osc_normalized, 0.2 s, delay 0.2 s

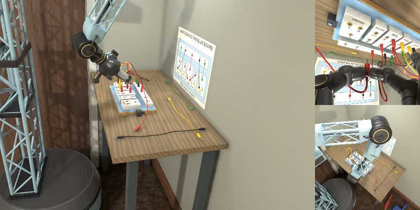R 422 -166 156, 62 40 -68, -52 86 3, 3, tips 0 -14 159, 30 94 176, 0 12 161, -30 103 173. Camera 265 -1342 616, 24 86 -44, 97 -23 8

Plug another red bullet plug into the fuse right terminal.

[-0.001, 0.112, -0.180, -0.016, -0.027, 0.035, 1.00, 0.000, 0.000, 0.000, 0.000, 0.000, 0.000, 0.000, 0.000, 0.000, 0.000, 0.000, 0.000]
